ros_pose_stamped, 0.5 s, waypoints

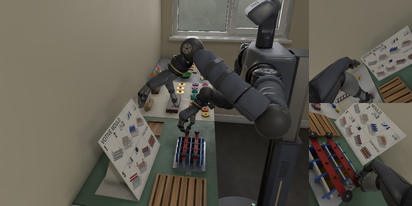R 371 -6 90, 0 1 -100, 90 43 1, 0, tips 28 56 114, 19 58 124, 6 59 124, -10 43 56, -22 41 51. L 454 403 424, 0 0 -100, -100 0 0, 96, tips 15 12 123, 21 -106 124, 4 -106 125, -13 -107 122, -28 -104 102. Base. Camera 320 1250 813, 16 -90 -41, -99 -17 -1
right_pose: {position: {x: 0.3715, y: -0.0064, z: 0.0898}, orientation: {x: -0.535, y: -0.845, z: -0.004, w: 0.000}}
right_gripper: {position: 0.0000}
right_thumb: {thumb_x: 0.0282, thumb_y: 0.0562, thumb_z: 0.1142}
right_index: {index_x: 0.0189, index_y: 0.0578, index_z: 0.1235}
right_middle: {middle_x: 0.0064, middle_y: 0.0588, middle_z: 0.1239}
right_ring: {ring_x: -0.0099, ring_y: 0.0431, ring_z: 0.0557}
right_little: {little_x: -0.0217, little_y: 0.0415, little_z: 0.0510}
left_pose: {position: {x: 0.4536, y: 0.4026, z: 0.4238}, orientation: {x: 0.707, y: -0.707, z: 0.000, w: 0.003}}
left_gripper: {position: 0.0960}
left_thumb: {thumb_x: 0.0151, thumb_y: 0.0120, thumb_z: 0.1231}
left_index: {index_x: 0.0211, index_y: -0.1057, index_z: 0.1242}
left_middle: {middle_x: 0.0040, middle_y: -0.1062, middle_z: 0.1253}
left_ring: {ring_x: -0.0125, ring_y: -0.1069, ring_z: 0.1215}
left_little: {little_x: -0.0281, little_y: -0.1044, little_z: 0.1022}
base: {forward: 0.0000, left: 0.0000, turn_left: 0.000}

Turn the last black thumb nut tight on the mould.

right_pose: {position: {x: 0.3642, y: -0.0113, z: 0.0897}, orientation: {x: -0.534, y: -0.845, z: 0.000, w: 0.001}}
right_thumb: {thumb_x: 0.0195, thumb_y: 0.0642, thumb_z: 0.1109}
right_index: {index_x: 0.0209, index_y: 0.0442, index_z: 0.1186}
right_middle: {middle_x: 0.0053, middle_y: 0.0433, middle_z: 0.1165}
right_ring: {ring_x: -0.0102, ring_y: 0.0426, ring_z: 0.0559}
right_little: {little_x: -0.0210, little_y: 0.0407, little_z: 0.0517}
left_pose: {position: {x: 0.4498, y: 0.3998, z: 0.4264}, orientation: {x: 0.707, y: -0.707, z: 0.000, w: 0.000}}
base: {forward: -0.0001, left: 0.0000, turn_left: -0.001}
